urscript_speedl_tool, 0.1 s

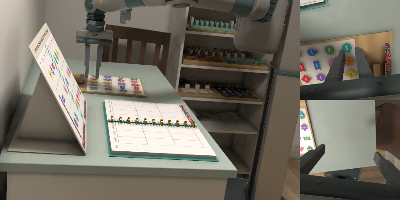R -83 246 2074, 0 100 0, 12 0 99, 128. L -169 412 1650, 1 100 0, -99 1 -11, 26. Base. Camera 478, 3 28 96, 99 -11 0

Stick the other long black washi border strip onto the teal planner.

speedl(in_tool([0.000, 0.000, 0.000, 0.00, 0.00, 0.00]), a=5) # right
rq_move(0) # right
speedl(in_tool([-0.089, 0.212, 0.001, 0.00, 0.00, 0.00]), a=5) # left
rq_move(202) # left
set_base([0.000, 0.000, 0.00])
